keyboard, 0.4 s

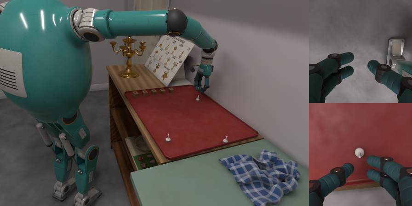R 286 423 974, 1 100 2, -32 -1 95, 19, tips 0 -18 145, 12 18 147, -12 17 147. L -698 886 1194, 0 100 1, 90 0 -43, 20, tips 0 19 146, 12 -18 147, -12 -18 147. Base. Camera 1314, 4 48 88, 100 -8 0

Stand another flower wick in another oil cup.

R> d2 f34 s1 x1
